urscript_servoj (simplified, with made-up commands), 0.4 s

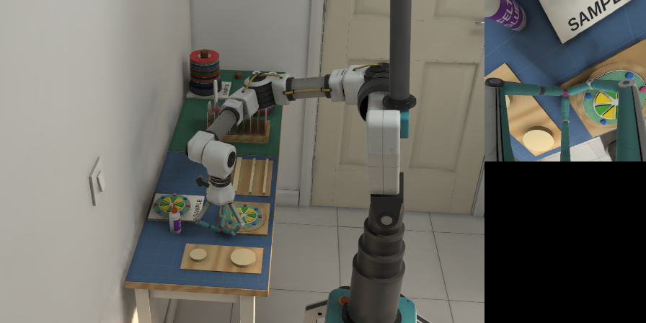R joints 83 12 -90 87 -103 87 40, 485 101 748, 0 0 -100, -81 -59 0, 9, tips 0 -10 167, 9 5 167, -10 6 167. Torso joints 268. Base. Camera 109 1666 2099, 16 -81 -56, -98 -20 0
servoj([1.4568, 0.2052, -1.5770, 1.5188, -1.7942, 1.5119, 0.6930])
rq_move(242)
set_thumb([0.000, -0.010, 0.167])
set_index([0.009, 0.005, 0.167])
set_middle([-0.010, 0.006, 0.167])
set_torso([0.268])
set_base([0.000, 0.000, 0.0000])

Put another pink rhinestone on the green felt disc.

servoj([1.4570, 0.2058, -1.5764, 1.5198, -1.7941, 1.5125, 0.6932])
rq_move(238)
set_thumb([0.000, -0.012, 0.167])
set_index([0.011, 0.006, 0.167])
set_middle([-0.011, 0.007, 0.167])
set_base([0.000, 0.000, -0.0001])
